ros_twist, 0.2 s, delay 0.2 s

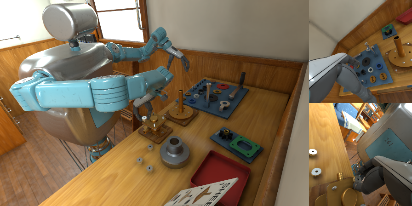R 353 -7 938, 0 1 -100, -96 -28 -1, 16, tips 15 30 124, 24 62 126, 6 59 125. L 441 357 1041, 0 0 -100, -100 0 0, 96, tips 15 12 123, 21 -106 124, 4 -106 125. Base. Camera 630 -548 1397, -31 78 -54, 95 31 -9

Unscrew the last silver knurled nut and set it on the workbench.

right_twist: {linear: {x: 0.004, y: -0.002, z: 0.000}, angular: {x: 0.01, y: 0.01, z: 2.15}}
right_gripper: {position: 0.001}
right_thumb: {thumb_x: 0.003, thumb_y: 0.013, thumb_z: -0.005}
right_index: {index_x: -0.003, index_y: -0.005, index_z: 0.000}
right_middle: {middle_x: -0.001, middle_y: -0.007, middle_z: -0.004}
left_twist: {linear: {x: 0.000, y: 0.000, z: 0.000}, angular: {x: 0.00, y: 0.00, z: 0.00}}
left_gripper: {position: 0.096}
left_thumb: {thumb_x: 0.000, thumb_y: 0.000, thumb_z: 0.000}
left_index: {index_x: 0.000, index_y: 0.000, index_z: 0.000}
left_middle: {middle_x: 0.000, middle_y: 0.000, middle_z: 0.000}
cmd_vel: {linear: {x: 0.000, y: 0.000}, angular: {z: 0.00}}
